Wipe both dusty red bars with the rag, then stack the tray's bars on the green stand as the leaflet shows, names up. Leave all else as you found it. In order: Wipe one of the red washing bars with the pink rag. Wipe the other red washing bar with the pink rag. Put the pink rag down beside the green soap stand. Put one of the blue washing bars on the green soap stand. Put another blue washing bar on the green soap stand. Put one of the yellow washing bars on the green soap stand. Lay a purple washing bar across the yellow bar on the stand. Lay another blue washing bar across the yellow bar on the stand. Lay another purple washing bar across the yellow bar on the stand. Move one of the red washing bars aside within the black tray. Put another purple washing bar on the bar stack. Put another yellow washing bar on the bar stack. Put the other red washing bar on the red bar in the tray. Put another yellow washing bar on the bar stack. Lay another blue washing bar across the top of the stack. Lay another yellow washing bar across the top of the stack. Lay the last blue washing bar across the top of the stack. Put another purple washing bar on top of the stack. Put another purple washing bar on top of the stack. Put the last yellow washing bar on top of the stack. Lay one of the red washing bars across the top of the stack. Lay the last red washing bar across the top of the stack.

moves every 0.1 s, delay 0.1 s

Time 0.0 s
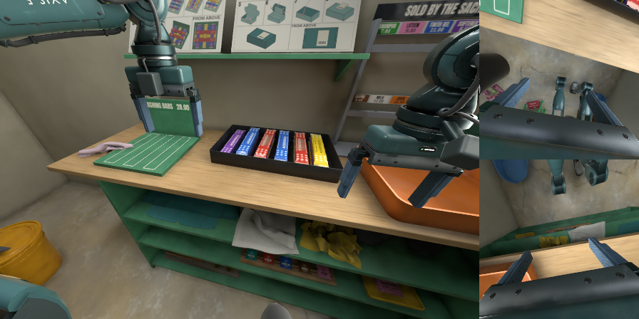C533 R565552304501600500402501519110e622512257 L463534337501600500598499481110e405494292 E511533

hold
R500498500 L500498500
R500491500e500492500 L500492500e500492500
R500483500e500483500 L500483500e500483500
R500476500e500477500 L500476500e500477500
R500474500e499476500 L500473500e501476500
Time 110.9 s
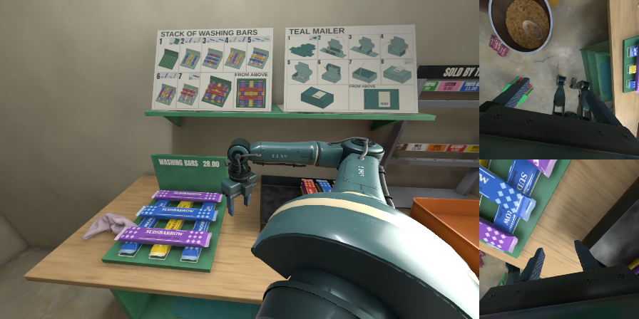C526 R507597359500600500580500560058e581537337 L387537238501600501557499582110e405496167 E445526

R555499519500521500500e531484466
R555499519500521500500
R555498520500520499500
R554496519500520500500
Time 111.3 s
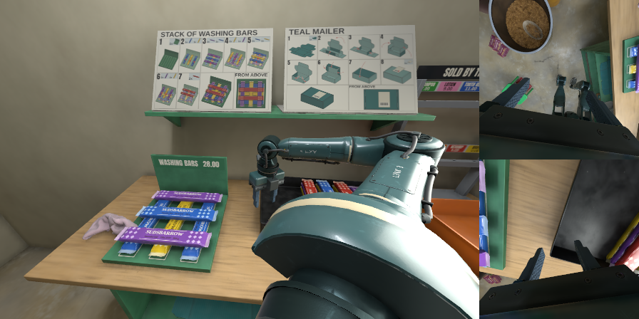C526 R529596367500600500594500534058e592530323 L387537238501600501557499582110e405496167 E445526

R555496519500520500500
R555496519501520499500e511496480
R555496519501520499500
R554497519500519499500
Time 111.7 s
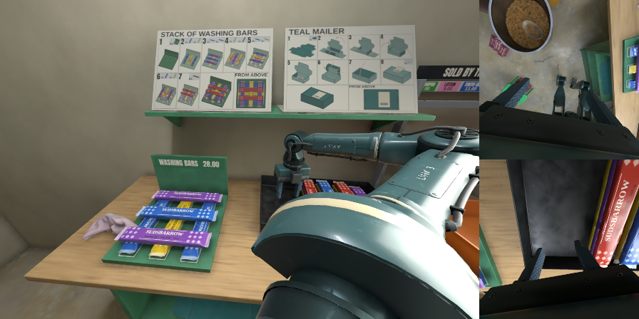C526 R552595375500600500600500505058e597528314 L387537238501600501557499582110e405496167 E445526

R552497518500517500500
R545497516500512499500
R537498513501507499500
R527500509
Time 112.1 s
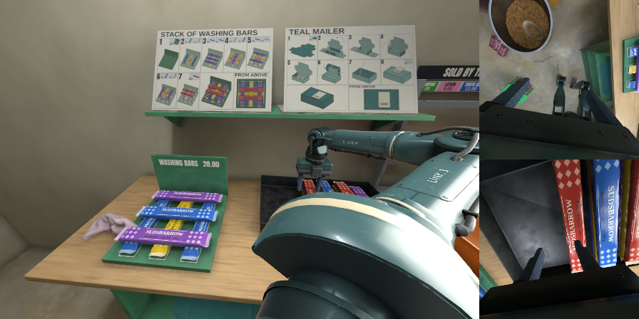C526 R572594382500600500599500484058e598527312 L387537238501600501557499582110e405496167 E445526

R519501506
R509502503500500500500
R503504501
hold
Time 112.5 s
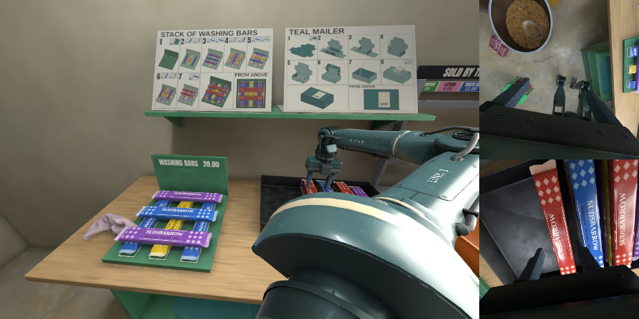C526 R579594384500600500598500482058e598527312 L387537238501600501557499582110e405496167 E445526

R500502500
hold
R499501500
Re501504500
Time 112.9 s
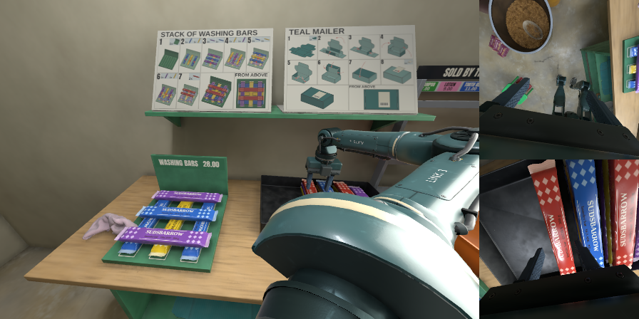C526 R579595384500600500598500482058e598527312 L387537238501600501557499582110e405496167 E445526

hold
hold
R501507500
R501515501
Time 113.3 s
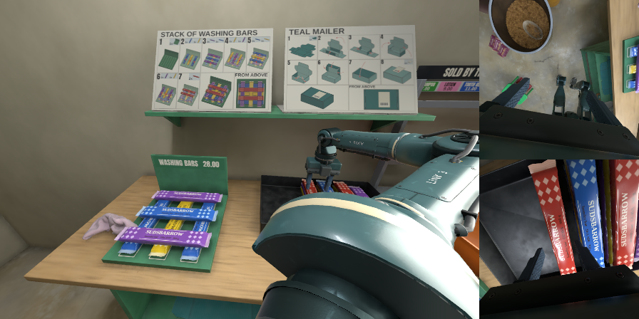C526 R579595384500600500598500482058e598528312 L387537238501600501557499582110e405496167 E445526

R501525501
R501532500
R501530500
R501522500
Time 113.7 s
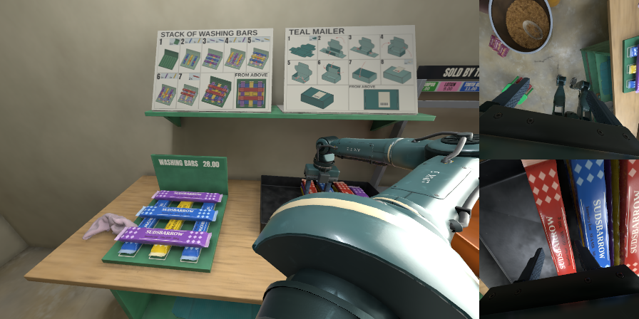C526 R579606384501600500598499482058e597530314 L387537238501600501557499582110e405496167 E445526

R500512500
hold
hold
hold
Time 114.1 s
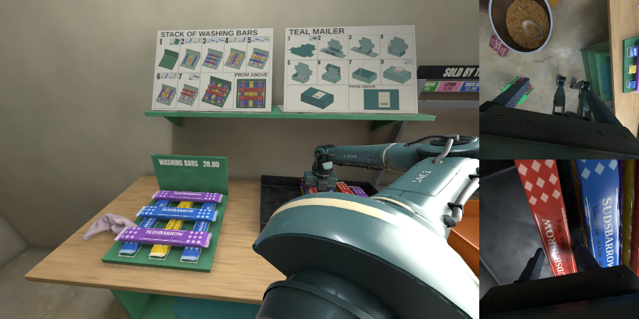C526 R579611384501600500598500482058e597531315 L387537238501600501557499582110e405496167 E445526

R500500500500501500460
R500500500500500500460
R500500500500500500460
R500500500500500500460
R500500500500500500490
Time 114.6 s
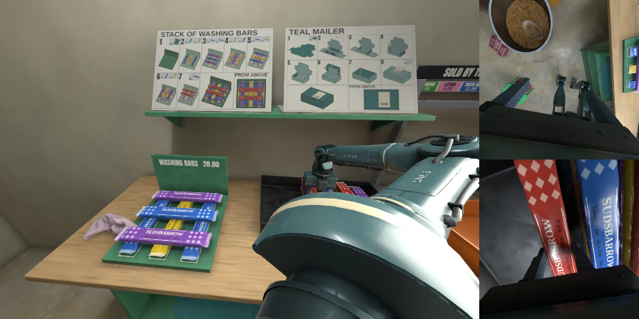C526 R579611384501600500598500482046e597531315 L387537238501600501557499582110e405496167 E445526

R500500500500500500490
R500496500500500500490
R500491500
R498481500e502499496
R495471500e502497495
